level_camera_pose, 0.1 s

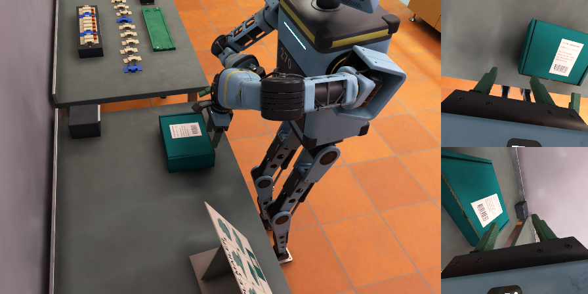R 0 883 1116, -90 38 -23, -37 -92 -9, 70. L 25 887 935, -17 98 -4, -23 0 97, 70. Base. Camera 1876, 4 71 71, 100 -6 0
R500721529410538477463408491070 L506722484483598496477500597070 B500500500

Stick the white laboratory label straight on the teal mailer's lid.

R494713528 L507717480483599495477501597070
